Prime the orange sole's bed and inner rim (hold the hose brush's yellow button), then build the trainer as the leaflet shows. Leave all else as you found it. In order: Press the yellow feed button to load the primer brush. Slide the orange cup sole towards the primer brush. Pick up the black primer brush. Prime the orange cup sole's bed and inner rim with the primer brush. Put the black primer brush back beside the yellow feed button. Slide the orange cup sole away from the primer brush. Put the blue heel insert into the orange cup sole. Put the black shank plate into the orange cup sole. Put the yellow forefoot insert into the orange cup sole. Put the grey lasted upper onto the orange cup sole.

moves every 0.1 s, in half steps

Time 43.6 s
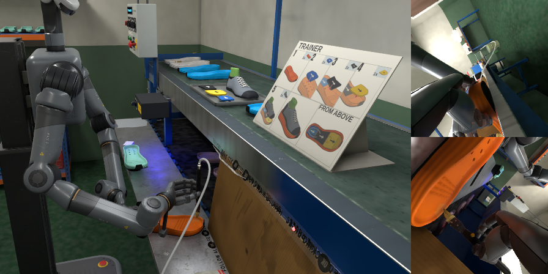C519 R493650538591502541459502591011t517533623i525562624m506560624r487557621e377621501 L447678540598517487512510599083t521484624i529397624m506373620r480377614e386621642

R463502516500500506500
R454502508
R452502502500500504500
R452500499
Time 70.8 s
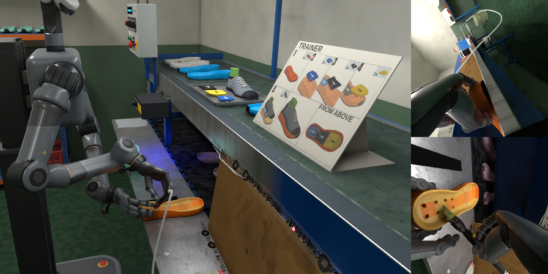C519 R463657539529566431587512548011t516533623i525561624m506560624r487555620e373615491 L448678559595517526473510596083t521484624i529396624m506373620r480377615e369627641

R539502512 Lr500499499
R537502512 Lr500502501
R535504512 Lr500502501
R537504512
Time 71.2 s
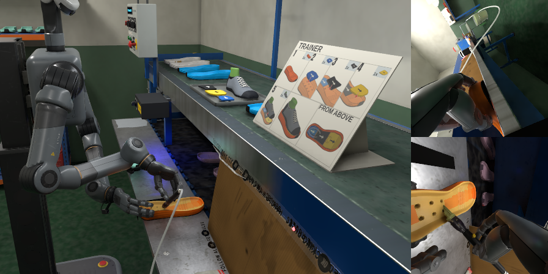C519 R471658541529566431587512548011t516533623i525561624m506560624r487555620e380618495 L448678559595517526472510596083t521484624i529396624m506373620r480376614e369627641

R537504512
R535504514
R535504516
R535502514t505535483i498478490
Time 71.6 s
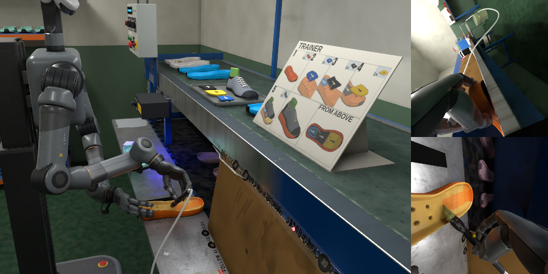C519 R479659544529566431587512548011t516533623i525561624m506560624r487555620e386621499 L448678559595517526472510595083t521484624i529396624m506373620r480376614e369627641

R535502514
R535502514e535506516
R537502514e535506516
R537500512e533504516
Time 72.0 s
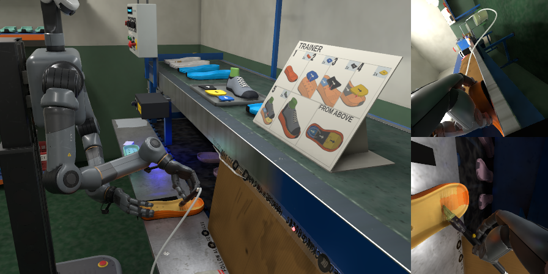C519 R486659547529566431587512548011t516533623i525561624m506560624r487555620e393623502 L448678559595517526472510596083t521484624i529396624m506373620r480376614e369627641

R537498512
R537498512
R537498512
R537498510
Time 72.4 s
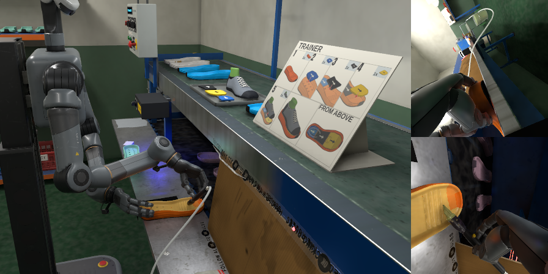C519 R494659550529566431587512548011t516533623i525561624m506560624r487555620e399623506 L448678559595517526472510596083t521484624i529396624m506373620r480376614e369627641

R534500506t506535483i498479491
R522500503
hold
hold
